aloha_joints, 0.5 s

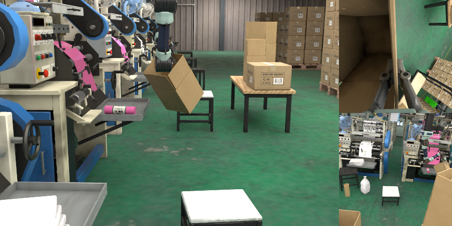R joints 8 12 119 -28 -100 -55, 445 -173 803, 36 -52 -78, 43 -65 63, 3. Torso joints 111. Base. Camera -2221 516 1017, 95 -23 -20, -24 -97 0
[0.146, 0.211, 2.069, -0.483, -1.747, -0.952, 0.04, 0.111, 0.000, 0.000, 0.000]

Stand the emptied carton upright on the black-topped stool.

[0.496, 0.397, 1.839, -0.240, -1.932, -0.971, 0.00, 0.111, 0.000, 0.000, 0.000]
